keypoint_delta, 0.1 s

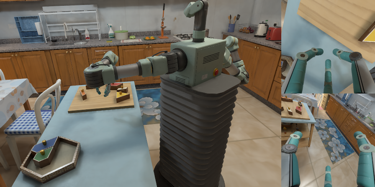R 471 372 1506, -78 40 48, 56 9 82, 142, tips 0 -82 147, 71 41 147, -71 41 147. L -262 517 1094, -30 96 -1, 37 13 92, 30, tips 0 23 146, 20 -12 147, -20 -11 146. Base. Camera 665, -2 43 90, 100 4 0

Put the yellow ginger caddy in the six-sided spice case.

R500500500500500500500500500t500500500i500500500 L544502563501499506488497512i500500500m500500500 B500500500
